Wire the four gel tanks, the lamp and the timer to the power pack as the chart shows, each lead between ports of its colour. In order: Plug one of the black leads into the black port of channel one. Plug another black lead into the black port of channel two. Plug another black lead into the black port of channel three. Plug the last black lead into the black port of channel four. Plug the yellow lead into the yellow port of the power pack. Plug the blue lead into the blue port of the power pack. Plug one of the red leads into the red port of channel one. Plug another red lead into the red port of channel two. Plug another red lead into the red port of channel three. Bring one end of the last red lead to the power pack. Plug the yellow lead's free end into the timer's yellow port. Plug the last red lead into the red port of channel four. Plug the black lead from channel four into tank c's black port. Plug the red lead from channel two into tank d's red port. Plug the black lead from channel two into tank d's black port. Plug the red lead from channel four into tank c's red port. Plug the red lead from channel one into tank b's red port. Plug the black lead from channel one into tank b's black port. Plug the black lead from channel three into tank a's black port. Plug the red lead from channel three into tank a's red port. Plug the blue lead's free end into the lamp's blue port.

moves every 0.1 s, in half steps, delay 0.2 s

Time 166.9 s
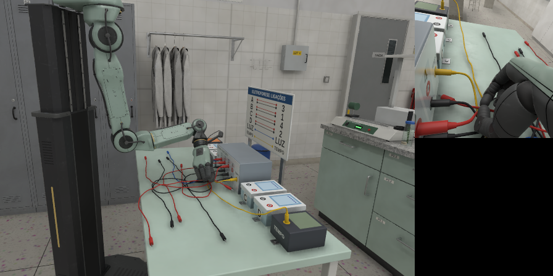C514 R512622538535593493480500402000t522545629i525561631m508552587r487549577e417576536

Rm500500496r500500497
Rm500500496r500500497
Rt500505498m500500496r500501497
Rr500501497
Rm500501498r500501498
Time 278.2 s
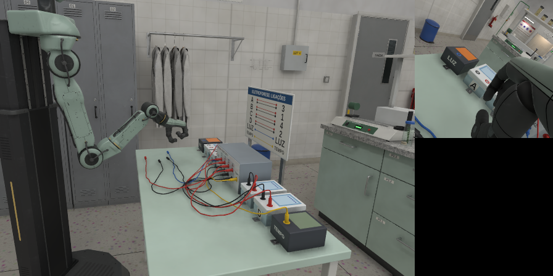C514 R464602617510597523582478554009t522536628i523576631m508552589r487548580e373601548

R465578500510510537500
R473560500508508527500
R486534499503504515500
hold
R500500500500500500500
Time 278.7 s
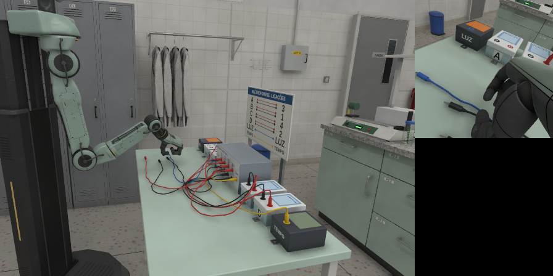C514 R454620617483593532589500546009t522536628i523576631m508552589r487548580e368602545

hold
R500500502
R495508513
R490518526
R484524533
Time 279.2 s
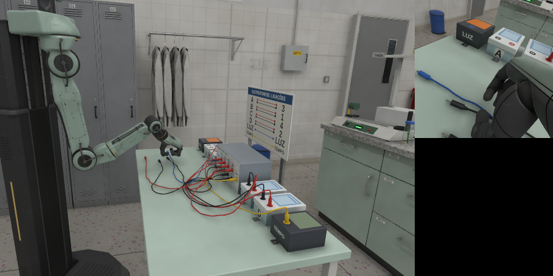C514 R454621618483593532589500546009t522536628i523576631m508552589r487548580e368602545

R481526537
R485528529
R489526520500498500500
R493522511
R497516505
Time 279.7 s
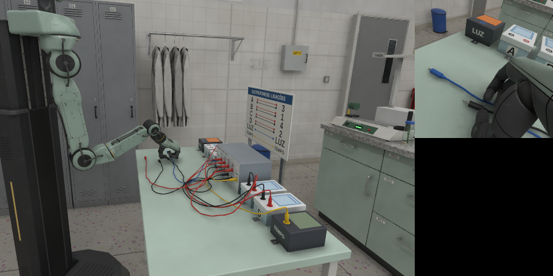C514 R450628627483593531589501546009t522536628i523576631m508552589r487548580e366602545

hold
R498506501
R498506501500500500500
hold
Rt500501500i500499501
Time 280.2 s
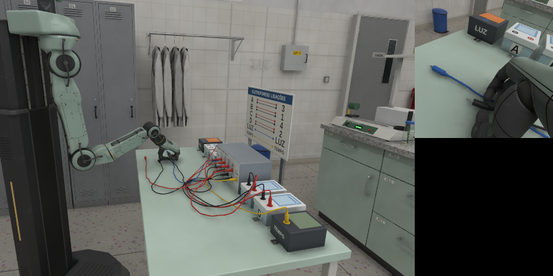C514 R450630627484593532589500546009t522536628i524576630m508552589r487548580e366602545

Rt500504500i501496501
hold
Rt500503500i501496500
Rt500502500i500495500
hold
